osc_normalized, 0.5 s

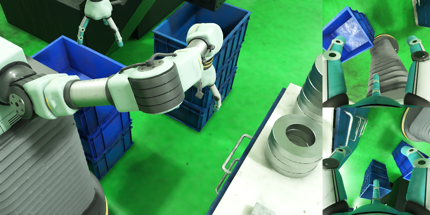R 405 -503 347, 4 2 -100, 3 100 2, 124, tips 0 -70 147, 61 35 147, -61 35 147. L 441 -84 388, 0 0 -100, 0 -100 0, 142, tips 0 82 147, 71 -41 147, -71 -41 147. Camera -248 -796 1106, 55 36 -75, 56 -83 1

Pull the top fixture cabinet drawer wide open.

[0.060, -0.164, -0.264, 0.081, -0.385, -0.379, -0.27, 0.000, 0.066, -0.001, -0.102, -0.056, -0.002, 0.102, -0.056, -0.002, -0.179, 0.089, 0.077, 0.000, 0.000, 0.001, -1.00, 0.000, 0.000, 0.000, 0.000, 0.000, 0.000, 0.000, 0.000, 0.000]
